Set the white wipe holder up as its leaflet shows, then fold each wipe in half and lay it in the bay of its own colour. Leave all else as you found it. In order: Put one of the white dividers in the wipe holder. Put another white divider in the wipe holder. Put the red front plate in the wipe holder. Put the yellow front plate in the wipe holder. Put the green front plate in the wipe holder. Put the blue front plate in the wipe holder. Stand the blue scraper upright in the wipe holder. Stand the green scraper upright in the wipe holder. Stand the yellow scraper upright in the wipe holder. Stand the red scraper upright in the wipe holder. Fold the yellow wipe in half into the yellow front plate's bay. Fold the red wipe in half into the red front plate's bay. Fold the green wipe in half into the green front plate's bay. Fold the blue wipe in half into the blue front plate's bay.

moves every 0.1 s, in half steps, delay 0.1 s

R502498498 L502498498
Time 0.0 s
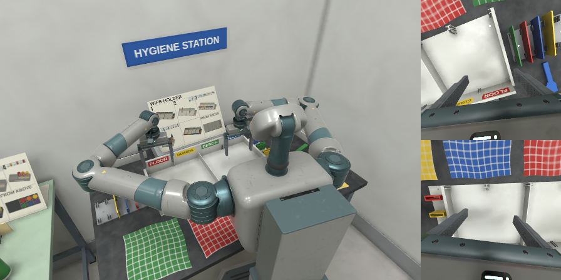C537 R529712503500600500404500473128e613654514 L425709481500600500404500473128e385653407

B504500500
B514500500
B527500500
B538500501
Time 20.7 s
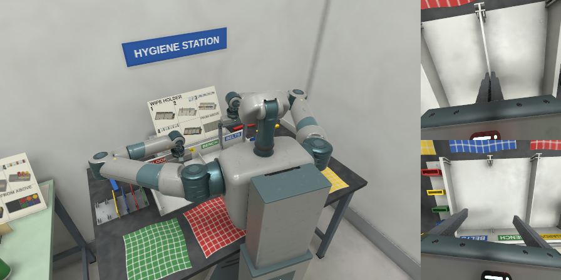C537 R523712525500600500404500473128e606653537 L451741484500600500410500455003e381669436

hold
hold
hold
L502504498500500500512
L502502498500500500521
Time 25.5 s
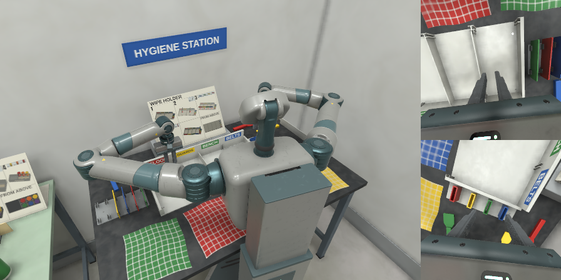C537 R568712552500600499438500579081e648654524 L442716478500600500410500455024e377656424

R567502538500550500500
R569504538500550500496
R569506540500552498500
R569506540500552498495
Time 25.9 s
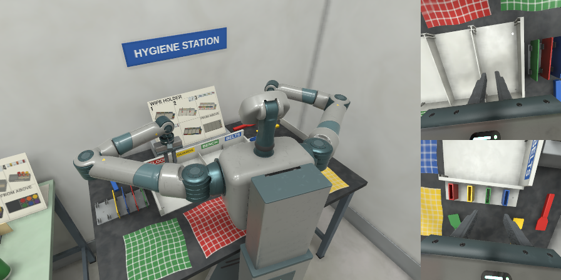C537 R579712559499600499462500593072e654655520 L442715478500600500410500455024e377656424

R567506538500552498500
R567506538502552500496
R567506538502550500500
R565508538502550500496
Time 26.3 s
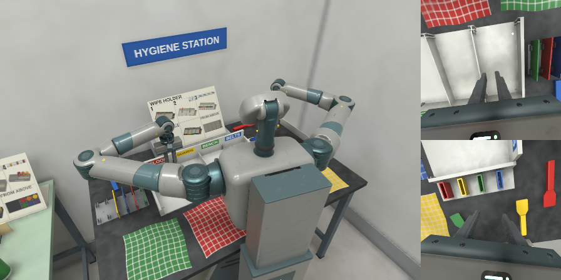C537 R589714565500600499490501600063e659655517 L442716478500600500410500455024e377656424

R567508538500550500500
R567508538500550500495e512496490
R567506538500550500500
R567506538502552498496
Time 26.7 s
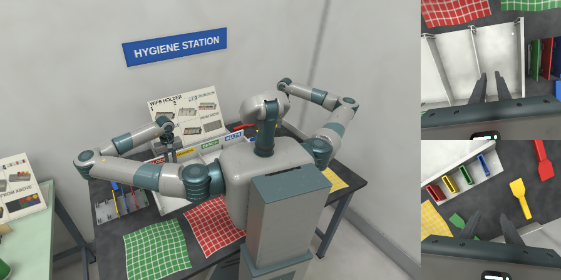C537 R600715572499600499518501598054e662656514 L442716478500600500410500455024e377656424

R567506538502552498500
R567506540502552498495
R567506538500550500500
R567506538500550500496
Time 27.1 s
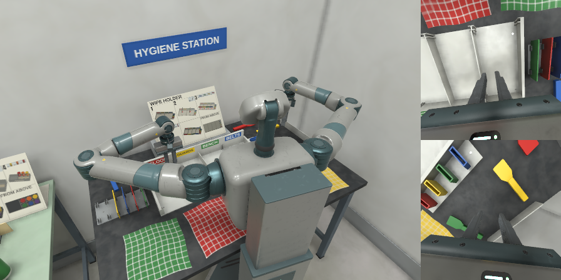C537 R611716579500600500545500589045e664656513 L442715478500600500410500455024e377656424

R567508538500550500500
R567508538502550498495
R565508538502552498500
R565506538502552498497
